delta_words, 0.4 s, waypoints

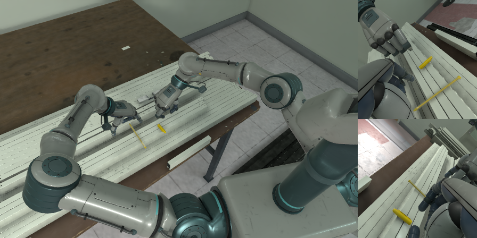R 28 804 648, 1 100 1, -76 1 -66, 11, tips 17 26 104, 17 69 105, 6 36 87, -9 31 79, -18 32 70. L -115 803 583, 1 100 0, -83 1 -56, 63, tips 15 9 122, 15 -103 119, 6 -36 87, -8 -32 78, -18 -32 71. Camera 950, 7 78 62, 100 -9 0

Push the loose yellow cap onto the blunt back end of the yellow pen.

R left 23 down 46 near 12 cw 1 open 1t500500500i500500500m500500500r500500500l500500500 L right 0 close 24t501482493i500519492m500500500r500500499l500500501
